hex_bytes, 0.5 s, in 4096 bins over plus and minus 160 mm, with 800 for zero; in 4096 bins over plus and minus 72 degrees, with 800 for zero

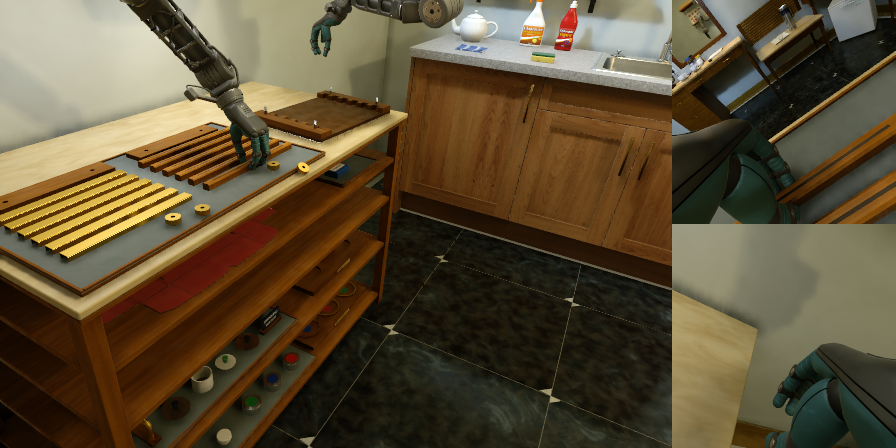R -37 321 1790, 0 100 0, -67 0 74, 26, tips 15 27 124, 24 67 125, 6 67 125, -10 40 66. L -186 452 1061, 0 100 -1, -86 1 51, 14, tips 14 -31 124, 22 -61 125, 4 -60 123, -10 -40 66. Base. Camera 1295, 2 50 87, 100 -5 0

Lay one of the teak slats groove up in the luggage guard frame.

800800800800800800BAA8008008008008008008008008008008008007BD81D5DD800800800FFF800800800800800800800800800800800800800800800
